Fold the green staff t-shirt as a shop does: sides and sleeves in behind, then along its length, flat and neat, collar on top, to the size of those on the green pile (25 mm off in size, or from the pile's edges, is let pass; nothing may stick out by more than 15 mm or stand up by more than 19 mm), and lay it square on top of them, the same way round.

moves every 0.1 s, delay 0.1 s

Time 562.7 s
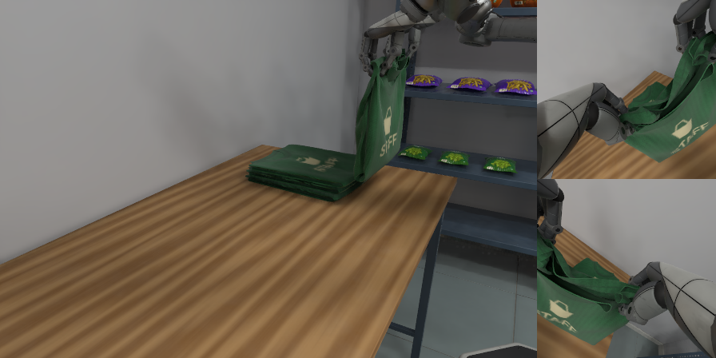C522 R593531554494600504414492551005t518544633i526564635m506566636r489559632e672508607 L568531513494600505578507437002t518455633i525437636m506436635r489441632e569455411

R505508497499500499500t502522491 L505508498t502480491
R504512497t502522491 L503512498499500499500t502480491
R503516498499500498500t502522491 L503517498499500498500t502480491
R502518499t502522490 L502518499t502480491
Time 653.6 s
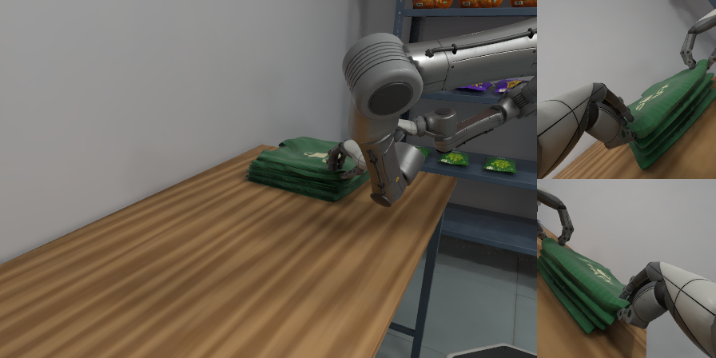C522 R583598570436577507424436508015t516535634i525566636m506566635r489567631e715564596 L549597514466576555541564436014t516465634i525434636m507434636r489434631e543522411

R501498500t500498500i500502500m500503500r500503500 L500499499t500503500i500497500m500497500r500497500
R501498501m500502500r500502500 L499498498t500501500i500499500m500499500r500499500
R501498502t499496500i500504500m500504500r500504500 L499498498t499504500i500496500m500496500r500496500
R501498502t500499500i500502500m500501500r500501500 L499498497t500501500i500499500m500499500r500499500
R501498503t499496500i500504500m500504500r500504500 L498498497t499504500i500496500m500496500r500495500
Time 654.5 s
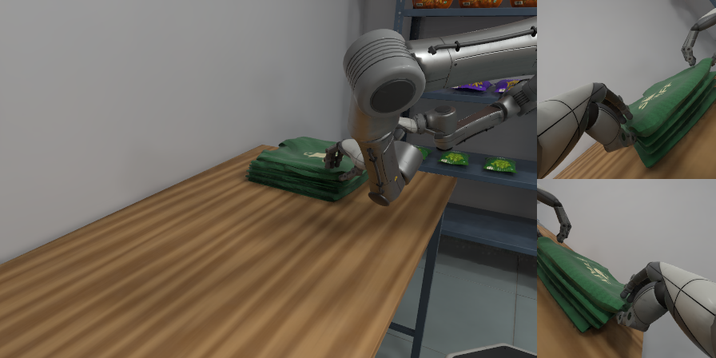C522 R584597573437577507423436508028t515529634i525573636m506573635r489574631e716562597 L547596512466577554541564435027t515471634i525428636m507428636r489427632e543520409

R502494505500501497500 L497494494498498499500
R500492503499502497500 L498494497497498498500
R497491500499503496500 L498493501497498498500
R493489499499503494500 L497489505496497497500e498486509
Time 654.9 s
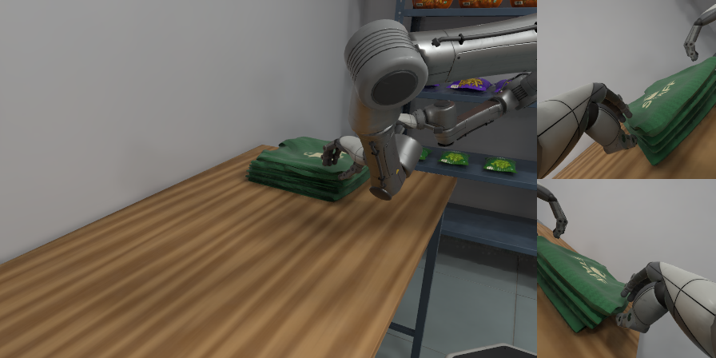C522 R584595575440579508421439511032t515527634i525575636m506575635r489576631e715558600 L546594511467580550544560434033t515474634i525425636m507425636r489424632e543517407

R490486500499504492500 L496486507494495496500e497479512
R487483500499506491500 L495484509492494494500e497476516
R486482500499507489500 L494484511491494494500
R486484500498506489500 L494485511491494493500
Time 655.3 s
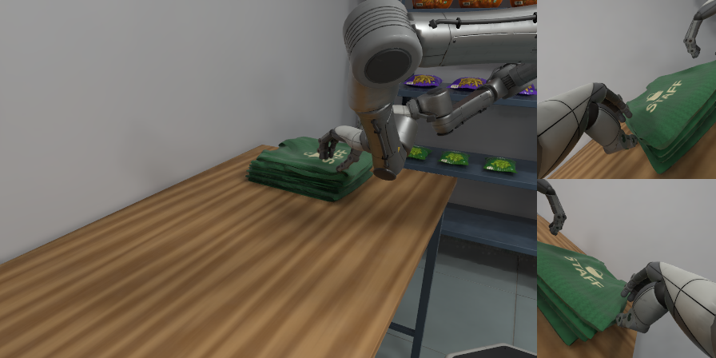C522 R580590575450586510416449517032t515527634i525575636m506575635r489576631e706549606 L543589514469586540553551432033t515474634i525425636m507425636r489424632e542510411

R485486500498506489500 L493487511491494493500
R485488501497506488500e465475506 L493489512491494493500
R484490502497506488500e464476504 L491490513491494493500
R484490503497506489500e466480501 L491491513492494492500
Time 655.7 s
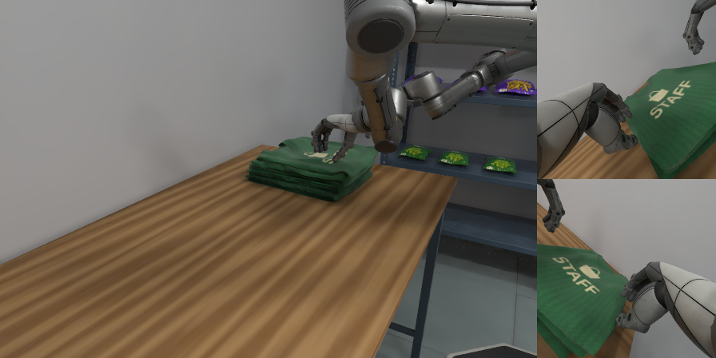C522 R574585576466593510410464527032t515527634i525575636m506575635r489576631e692539609 L540585519476594526563535431033t515474634i525425636m507425636r489424632e542499418

R484491502497506489500e466482499 L490491513492494492500i500501500
R483491503497506489500e467482498 L489491513492495493500
R483492504496506489500e468482497 L489492514492495492500
R483493505496506489500 L489494514492495492500
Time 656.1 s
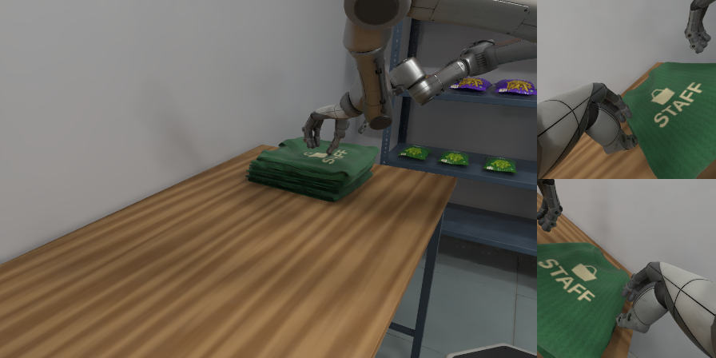C522 R568583578482598507409481536032t515527634i525575636m506575635r489576631e679531610 L536583524486598514572519433033t514474634i525425636m507425636r489424632e544489427

R483494505496506490500 L488494514492496492500
R483496505496506490500 L487495513492496492500
R483497506495505489500 L486496512492496491500
R482498507495505489500 L485498511492497491500e509491525
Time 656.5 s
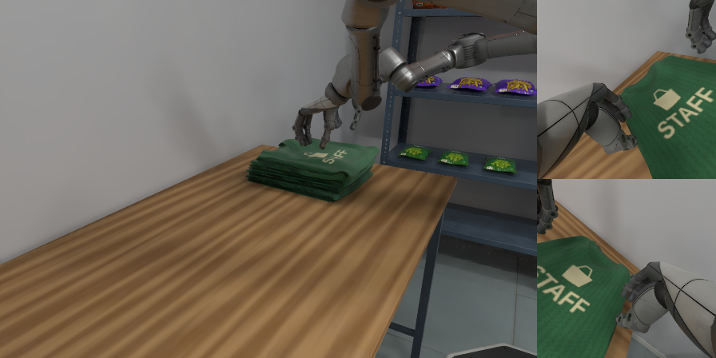C522 R561581580498600501410498544032t515527634i525575636m506575635r489576631e667525608 L531581530499600501577502437033t514474634i525426636m507425636r489424632e547480438

R482498507495505490500 L484498512493497492500e506501523
R482499507495505490500 L484500511493497492500e505506523
R482500509495505490500 L484501511493497491500e507507528
R482501509494504490500 L483502511493497491500
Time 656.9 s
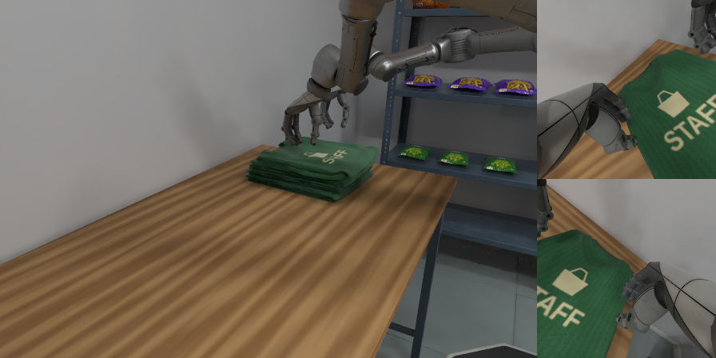C522 R554581583514599492415516550032t515527634i525575636m506575635r489576631e656521604 L525581534512599491579485441033t514474634i525426636m507425636r489424632e551478447

R482502509494504490500 L483502512493498491500
R483502508495504491500 L485502511493498492500
R485502507496503493500 L487503508494499493500
R490502505497502495500 L490503505496499495500
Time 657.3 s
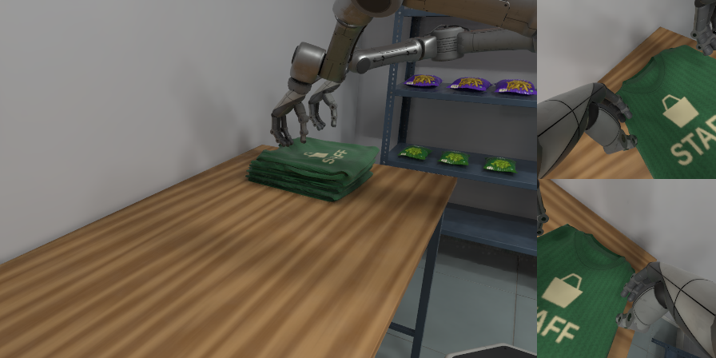C522 R547583587527595482421532552032t515527634i525575636m506575635r489576631e644519597 L518583539526595482578468445033t514474634i525426636m507425636r489424632e553483458

R493501503498502496500 L494501503497499496500
R497499501
L501499499
hold
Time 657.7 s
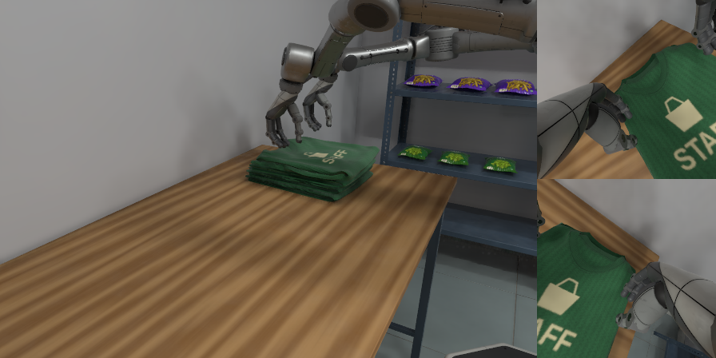C522 R544583588531593479424538553032t515527634i525575636m506575635r489576631e638519592 L516583541531593479576462447033t514474634i525426636m507425636r489424632e554490462

hold
hold
hold
B502500500
L501499499 B510500500
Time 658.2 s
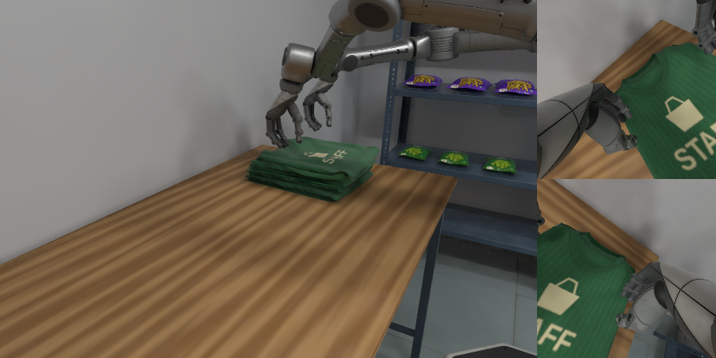C522 R544583588531593479424537553032t515527634i525575636m506575635r489576631e638519592 L516583541531593479576463447033t514474634i525426636m507425636r489424632e554490462

B520500500
B530500500
B537500500
B540500500
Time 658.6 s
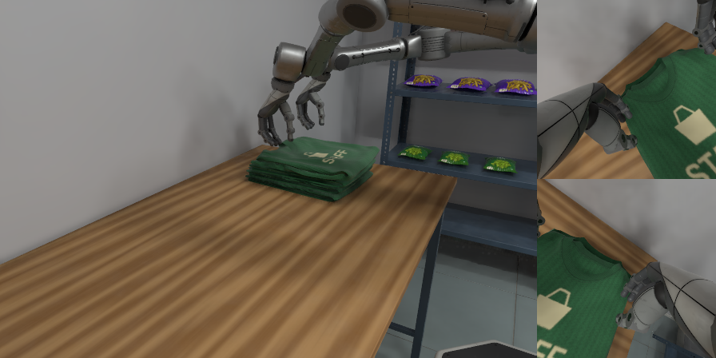C522 R536583593531593479424537553032t515527634i525575636m506575635r489576631e631519596 L508583545531593479576463447033t514474634i525426636m507425636r489424632e548491466

B539500500
B535500500
B528500500
B518500500
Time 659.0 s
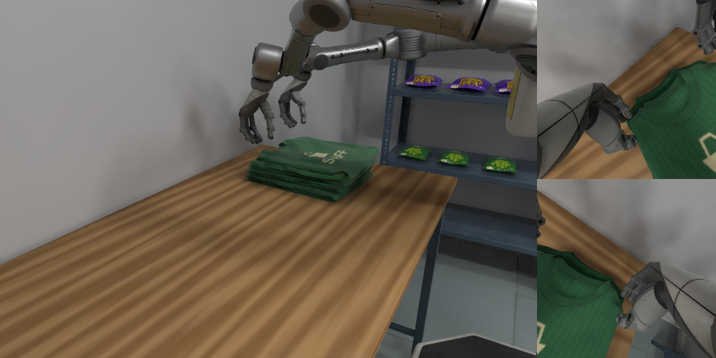C522 R522584601531593479424537553032t515527634i525575636m506575635r489576631e618519604 L494584554531593479576462447033t514474634i525426636m507425636r489424632e534490474

hold
hold
hold
hold
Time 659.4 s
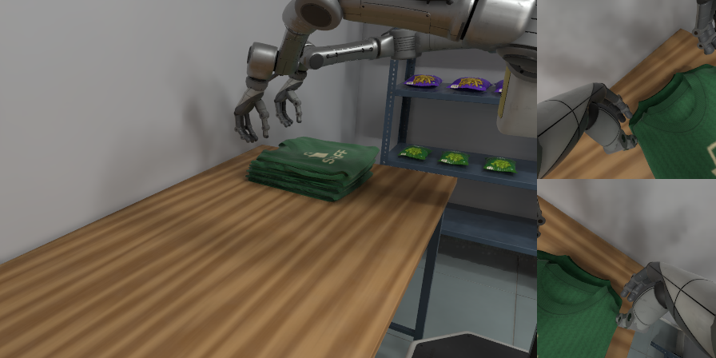C522 R520583603531593479424537553032t515527634i525575636m506575635r489576631e614519607 L492583555531593479576463447033t514474634i525426636m507425636r489424632e530489476

hold
hold
hold
hold
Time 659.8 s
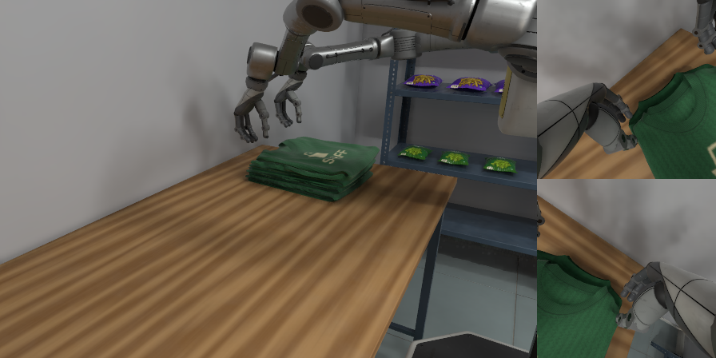C522 R520584603531593479424537553032t515527634i525575636m506575635r489576631e614519606 L492584555531593479576462447033t514474634i525426636m507425636r489424632e530490477

L503498498
R502499500 L504499500
R503500502 L505500502
R505500505 L508500505
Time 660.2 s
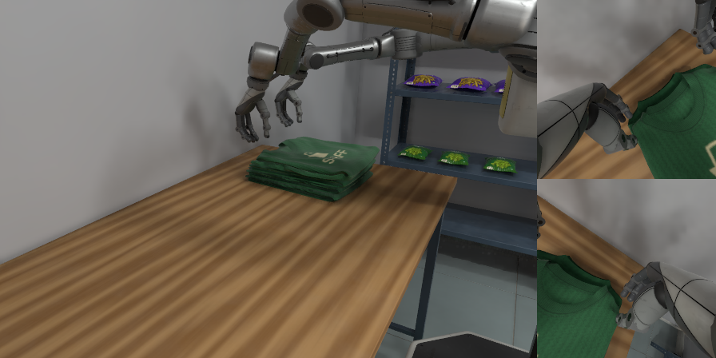C522 R520583603531593479424537553032t515527634i525575636m506575635r489576631e614519607 L493584555531593479576463447033t514474634i525426636m507425636r489424632e530490477

R507499507500499500500i500499500r500499500 L511500507t500499500m500501500r500501500
R508498508500499501500 L514500509500499500500
R508498509500499501500 L515500510
R509498510 L515501511501499501500
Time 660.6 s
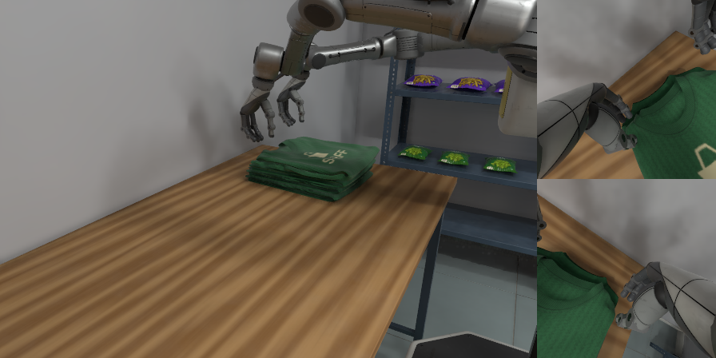C522 R523583606530593479423537552032t515526634i525574636m506575635r489575631e617519609 L497584559531593479577462448031t515473634i525426636m507425636r489425632e531490479

R509499510500499500500 L515501510
R509499509501499500500 L515502510501499501500
R508499509501499501500t500501500m500499500 L514502509e507504514
R509499510500499501500 L514502509500499500500
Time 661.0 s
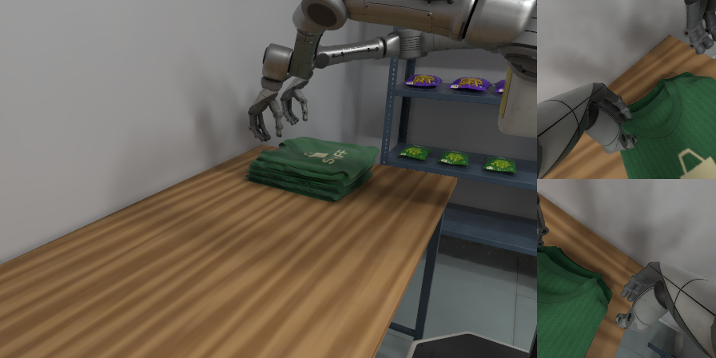C522 R526583611530593480422536552032t515526634i525574636m506575635r489575631e620519611 L503585564530593480578464449031t515473634i525426636m507426636r489425632e533490482

R509499510500499500500 L515502510500499500500
R510499510501498500500 L516503510501499501500
R510498511501498501500 L516505511501498501500t500499500i500501500m500501500r500501500
R511498512 L516506510501498501500
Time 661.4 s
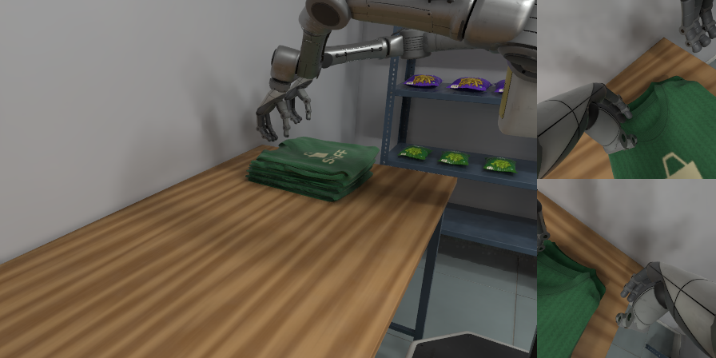C522 R530584616530594482421535550031t515527634i525574636m506574635r489575631e624519614 L509587569530594481579465450031t515473634i525426636m507426636r489425632e536490487

R510499512500498501500 L516506510
R509499510 L515507508501499501500
R507499507 L511508506
R505498504 L507510502500499500500
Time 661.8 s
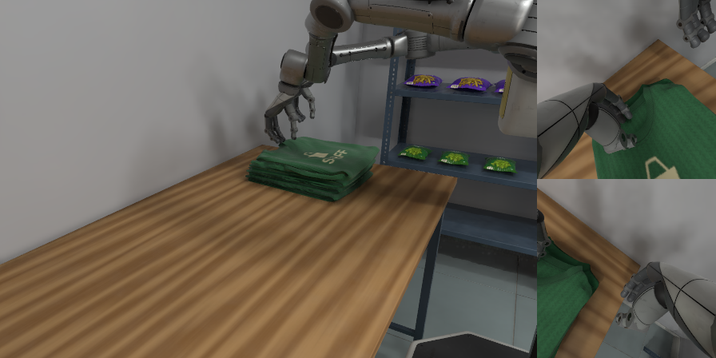C522 R533584621529594482419534548031t515527634i525574636m506574635r489575631e629519616 L515590573529594482580466451029t515472634i525427636m507426636r489426631e539491491

R503499501 L505512500e504513508
L503514498e504512507
R501499499 L502513498
L501511498
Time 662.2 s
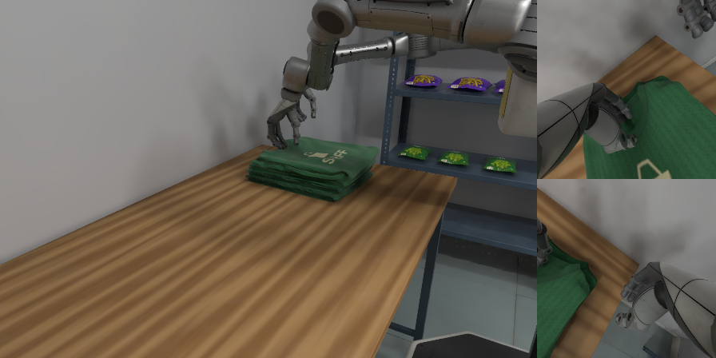C522 R534584622529594482419534548031t515527634i525574636m506574635r489575631e630519617 L516596574530594482581465452029t515472634i525427636m507426636r489426631e540494493

R501498499 L501507499
hold
hold
Lm500499500
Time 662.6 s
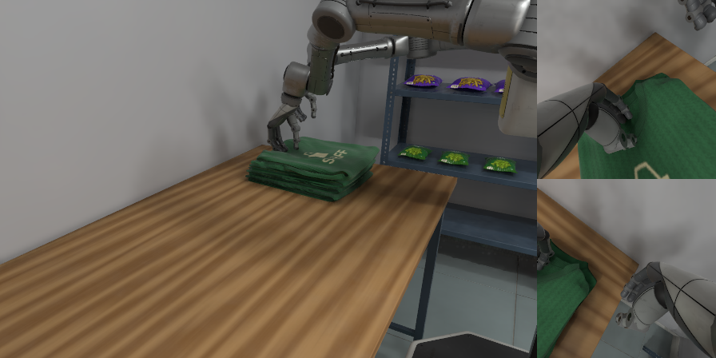C522 R535583622529594482419534548031t515527634i525574636m506574635r489575631e630519617 L516598574529594482581466452029t515472634i525427635m507427635r489426631e540497494

Li500499500
hold
hold
R500498498 Li501499500
L501499497
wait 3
L500499499
L499499499
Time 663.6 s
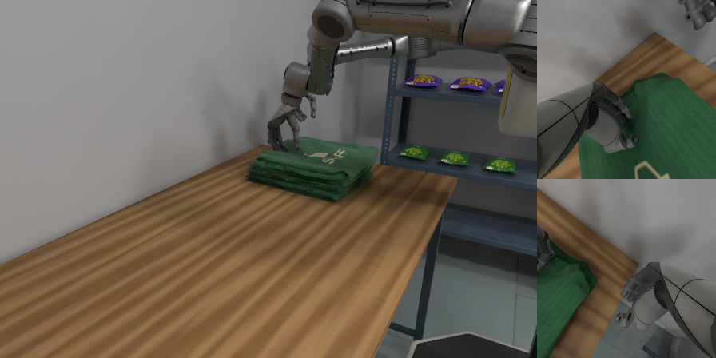C522 R534583622529594482419534548031t515527634i525574636m506574635r489575631e630519617 L516598574529594482581466452030t515472634i525426635m507426635r489426631e540496494

L498500499i499500500
L498500500
L498499501
L497499501
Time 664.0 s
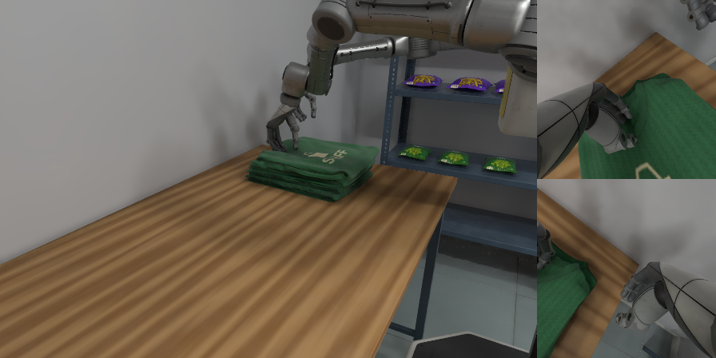C522 R534583622529594482419534548031t515527634i525574636m506574635r489575631e630519617 L515599574529594482581466452030t515472634i525427635m507426635r489426631e540497494

L497499500
L497499500
hold
L499499499
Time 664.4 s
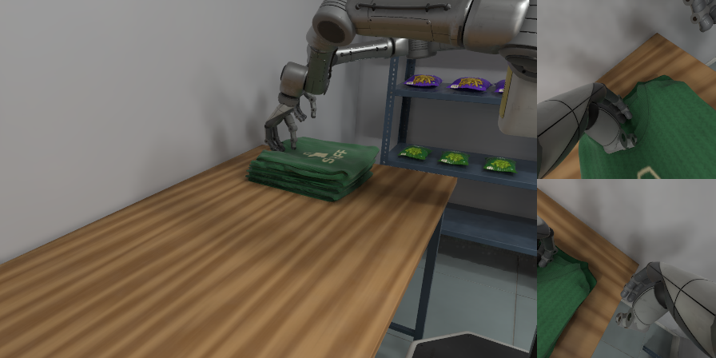C522 R534583622529594482419534548031t515527634i525574636m506574635r489575631e630519617 L514599575530594482581465452030t515472634i524427635m507426635r489426631e541499495

Li501499501
hold
Li501499500
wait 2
L500499499i500499500
hold
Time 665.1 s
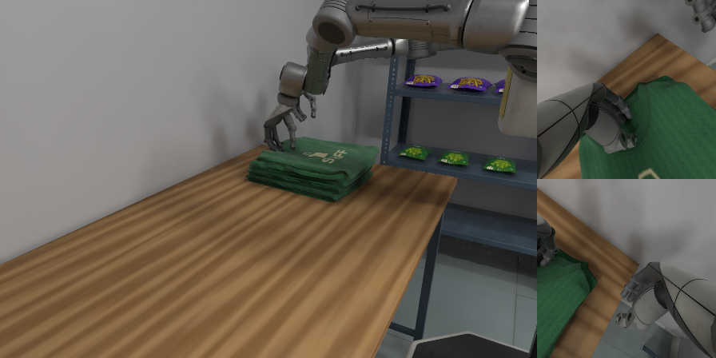C522 R534583622529594482419534548031t515527634i525574636m506574635r489575631e630519617 L513599576529594482581466452030t515472634i525426635m507426635r489426631e541499495

L499500500
L498500500
L497500500i499499500
L496499500
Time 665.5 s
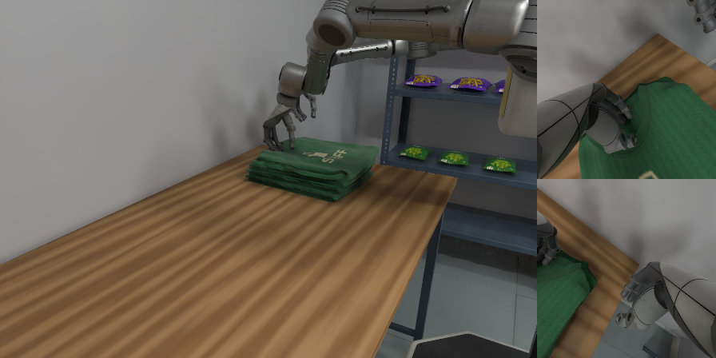C522 R534583622529594482419534548031t515527634i525574636m506574635r489575631e630519617 L513599576529594482581466452030t515472634i525426635m507426635r489426631e541500495

L496499501
L497499501
L497499501
L498499500
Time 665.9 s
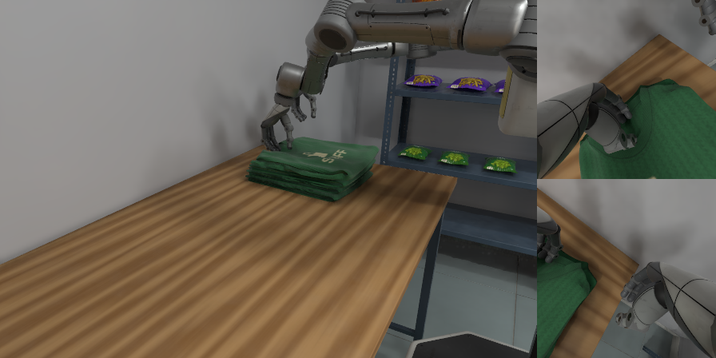C522 R534583622529594482419534548031t515527634i525574636m506574635r489575631e630519617 L511599577530594482581465452030t515472634i524426635m507426635r489426631e542503496

L498499500i501500501
hold
hold
L500498498
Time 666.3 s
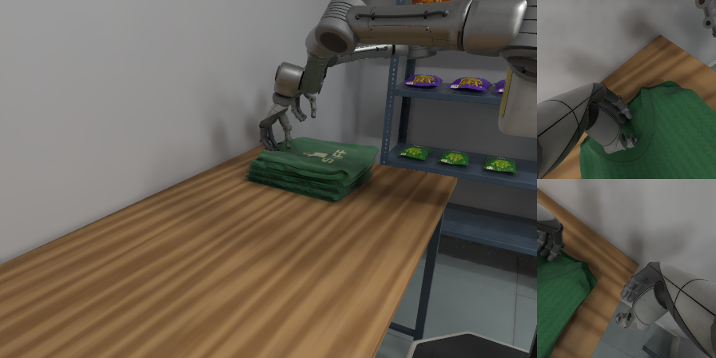C522 R534583622529594482419534548031t515527634i525574636m506574635r489575631e630519617 L510599578530594482581465452030t515472634i525427636m507426635r489426631e542504496

hold
Li500498500
hold
Ri500499500r500499500 Li500499500m500501500
R501499498501499501500t500501500m500499500 L501496498501500501500
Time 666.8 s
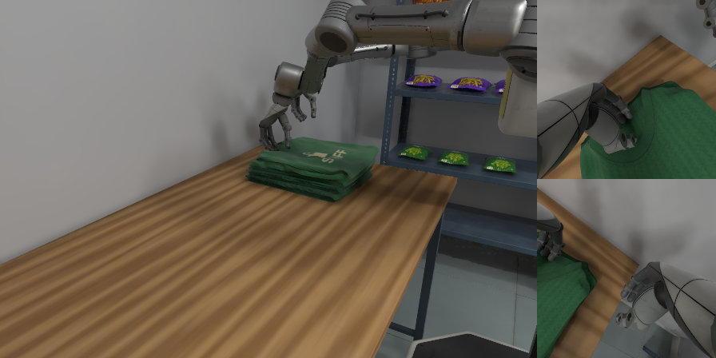C522 R534583622529594482419534548031t515527634i525574636m506574635r489575631e630519617 L510599578530594482581466452030t515472634i525426636m507426635r489426631e542504496

R501500498t500502500i500498500r500499500 L501493497t500499500i500501500m500502500r500501500
R502500497501500502500t500504499i500498499r500499500e499501500 L501488495501500502500m500501500
R501501496502501503500t501508499i500495499m500498500r500498500e501499501 L501486494502500503500t500498500i500503500m500502500r500502500
R501501495503500504500t500501500i500499500m500498500r500498500e502503501 L499486492503500504500t500496499i500503499r500505500
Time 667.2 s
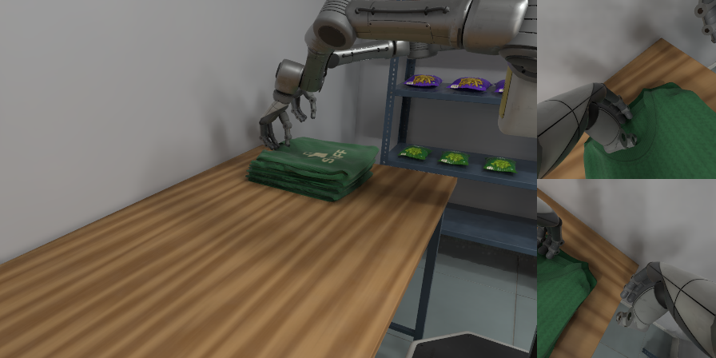C522 R534584622527595483419532548026t515530634i524571635m506573635r489573631e631519618 L509596577527595484581468451028t515471634i525427636m507428635r489427631e541501495

R501501494503500505500t500503500i500499500m500499500r500497500e504504502 L499488490503500505500t501491498i499506498m500503499r500507500
R499501491503501506500t500498500i500501500m500499500r500499500e504506501 L496489486503500505500t500498500i500502500m500502500r500502500e496482492
R498502487504502506500t500501500i500497500m500496500r500497500 L495491484504501506500t500498500i500502500m500501500r500501500
R496500483504502506500t500502500i500499500m500499500 L493491482504501506500t499503501i500498501r500499500
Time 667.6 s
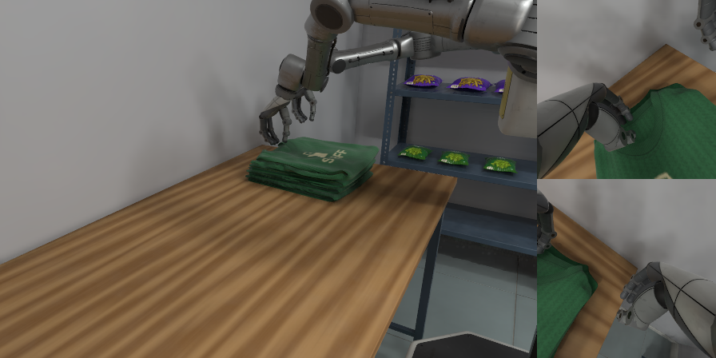C522 R534585620520597488417524551022t516533634i525570635m506571635r489571631e634520619 L508591573520597488583476450019t516466634i525431635m507430635r489432632e539492491

R495501481504502507500t500499500i500501500r500499500 L493494479504502506500t500499500i500502500m500503500r500502500e488493482
R494501481504502507500t500502500i500499500m500497500r500498500 L492495479504502506500t500498500m500501500e484500475
R494502480504502506500t500501500i500499500m500499500r500496500 L492497479504501506500t501492498i500505499m500502499r500503500e482507473
R494502480504502506500t500507498i500496499m500498499 L492498481504501506500t500499500i500502500m500502500
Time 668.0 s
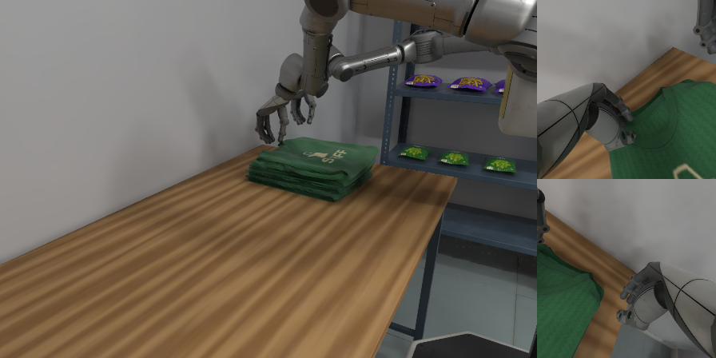C522 R531586613511599493417513554019t516534634i525569635m506568635r489568631e635523619 L504589566510599493584488447016t516465634i525433635m507432635r489433632e534486483

R494503481504502506500t500500501i500499500m500498500r500498500 L492499482504502505500i500499500m500501500r500502500
R495504481504502506500t500501501i500497501m500496501r500498500 L494501482504502505500t500497500i500502500m500501500
R494504479504502506500t500500501m500496501r500497500 L494502481504502505500t500500501i500502500m500502500r500502500
R494505478504503506500t501504500i500496500m500496500 L494504481504501505500t500498501i500504501m500504501
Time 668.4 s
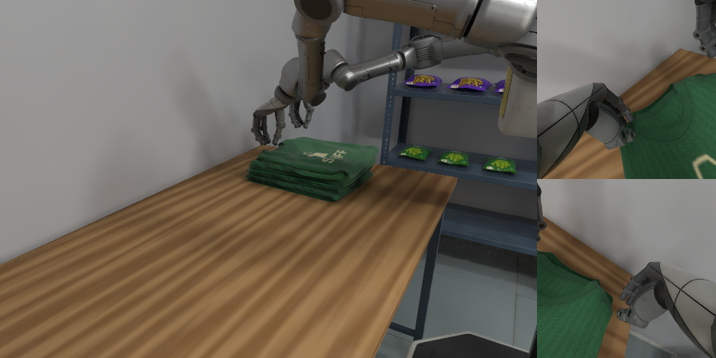C522 R528587605502600499418502557014t516536634i525566636m506565636r489564631e634527618 L500589559502600498583498445011t517462634i525435635m507434635r489436632e529487472

R494507480503503505500t500504499i500498499m500498499r500498500 L493504483504501505500t500498501r500502500
R495508484503502504500t501509497i500495498m500497498 L495505486503501504500t500497499i500501499m500501499
R497508488503501503500t500501500i500498500m500498500 L497506489503501503500t501491497i499505498m500503498
R499510491502500502500t500501500i500500501m500500501e495508495 L498509492t500499500i500501500m500502500e496510495
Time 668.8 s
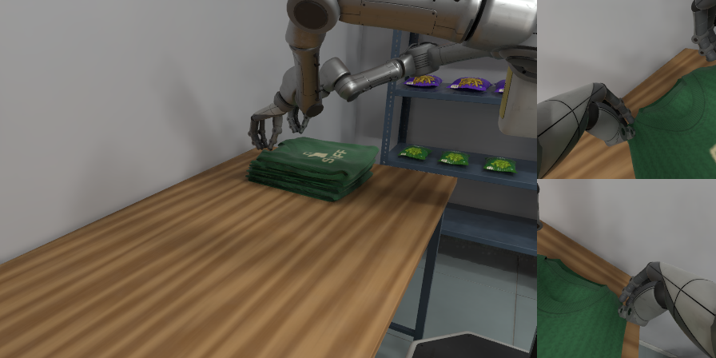C522 R525590598495600504420494560002t517543633i525561634m506561634r489562631e632533615 L497591553495600503582506443006t517460634i525438635m506437635r489438632e524491464

R500513494501500502500t500504499i500498500m500499500e497507496 L500512495501500501500
R501514497t500499501i500499500m500499500e499509496 L500514497501500501500
R501514498t500501499i500498499 L501515498
R501511498t499496502i500501501 L500512498
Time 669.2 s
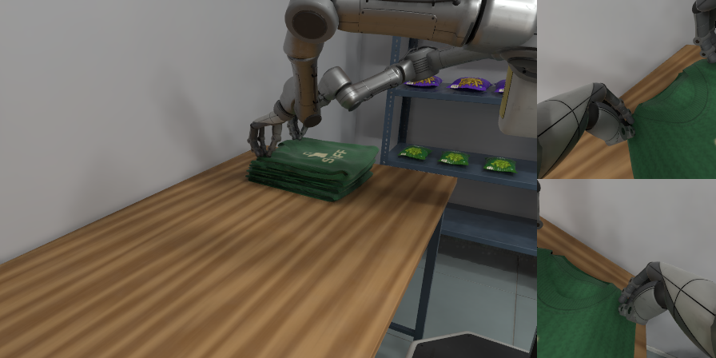C522 R525596596493600505420492560001t517543633i525560635m506560635r489562631e631536613 L497597552493600505582508443004t517459634i525439636m506439635r489438632e523495461

R501509498t500501500i500499500r500497500 L501509498500500501500
Rt500506498i499496499m500498499r500494500
Rt501509497i499494498m500497499r500494500 L501501499
Rt500504499i500497499m500498499 Lt500501500
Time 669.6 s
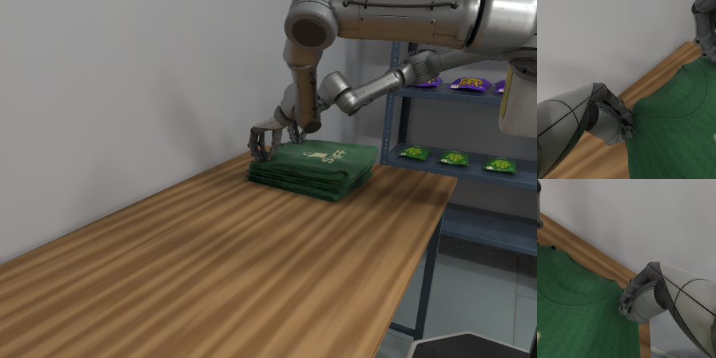C522 R525599596493600505420491560000t518546632i524558634m506559635r489558631e631539612 L497600551492600505582509443004t517459634i525439636m506439635r489438632e523499461

Rt499501500i500499500
Rt499499501
Rt499498501i499500500m500501501
R501500500t499497501i500501500 Lt500502501
Rr500499500
hold
Rt499497501
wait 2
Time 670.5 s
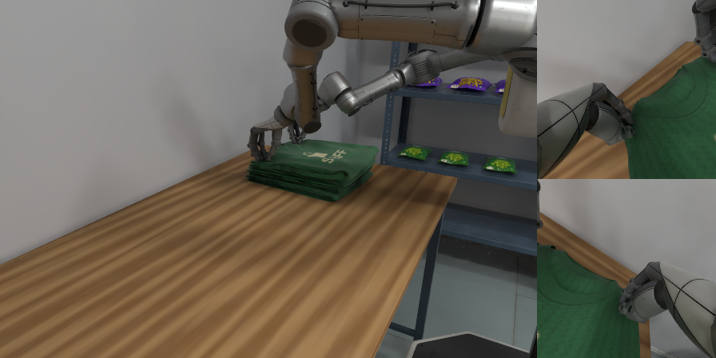C522 R525599596493600505420491560000t518545633i524559635m506559635r489554631e631539612 L497600552492600505582509443004t517459635i525439636m506439635r489438632e523499461

R500500500t499497501 L500500500
R498500501 L499500500i501500500m500499500
R498499501 L498500501t500502500
R498499501 L497501501
R498500502 L497501501
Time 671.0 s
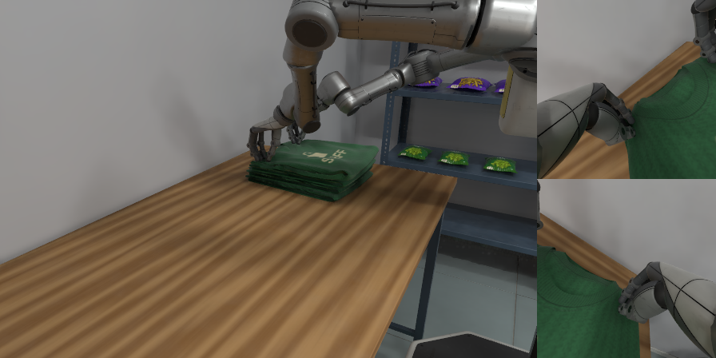C522 R524599596493600505420492560000t517544634i524559635m506559635r489554631e630539612 L496600552493600505582509443006t517461635i525440635m506439635r489438632e523499462

R497500502t500498500 L497500501
R497500501 L496500501t500498500i499499500
R498500501
R499500500 L498501500t501497499
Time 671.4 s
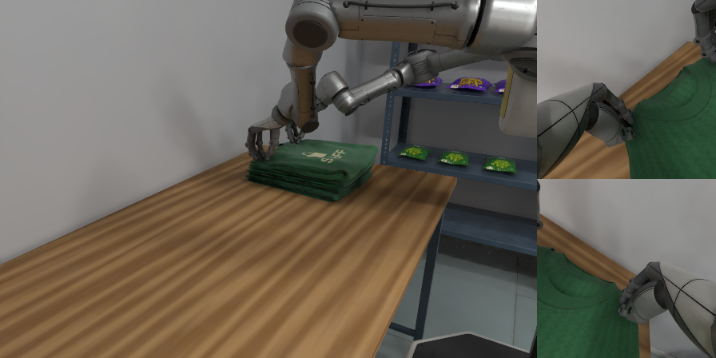C522 R523599597493600505420492560001t517541634i524559635m506559635r489554631e630539612 L495600553493600505582509443007t516462635i525440635m506439635r489438632e523499462

Lm500501500
Lt501497499
R500500500 Lt501497499
hold
L500500499t501497499m500499500
hold
